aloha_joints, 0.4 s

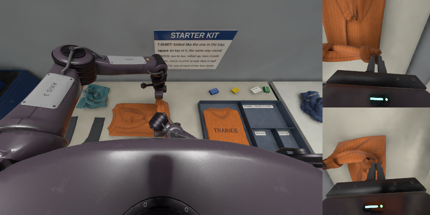R joints 3 18 -61 118 9 -97 -37, 303 11 177, 19 1 -98, -98 -1 -19, 4. L joints 84 8 -111 73 -65 -4 67, 519 13 179, 9 0 -100, 100 1 9, 7. Torso joints 930. Base. Head 0 63. Camera 119 -1 801, 45 0 -89, 0 -100 0
[1.470, 0.138, -1.943, 1.274, -1.133, -0.075, 1.164, 0.07, 0.045, 0.322, -1.066, 2.057, 0.158, -1.700, -0.647, 0.04, 0.930, 0.000, 0.000, 0.000, -0.001, 1.100]

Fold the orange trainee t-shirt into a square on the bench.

[1.470, 0.135, -1.943, 1.272, -1.134, -0.075, 1.164, 0.06, 0.042, 0.324, -1.063, 2.059, 0.159, -1.698, -0.649, 0.06, 0.930, 0.000, 0.097, 0.001, 0.001, 1.099]
